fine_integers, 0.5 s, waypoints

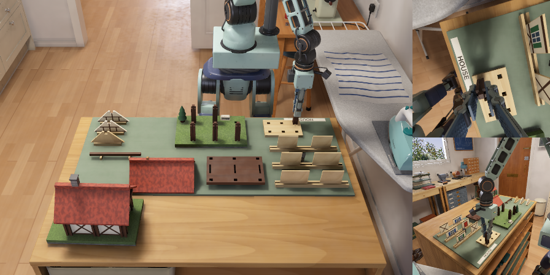R 344 212 86, 1 1 -100, 100 1 1, 17. Base. Camera 1638 -92 1069, -75 -2 -66, -2 100 0
34411,21240,8597,22131,22275,306,1736,0,0,0

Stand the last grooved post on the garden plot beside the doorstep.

34526,17704,11432,22105,22356,291,971,4,15,0
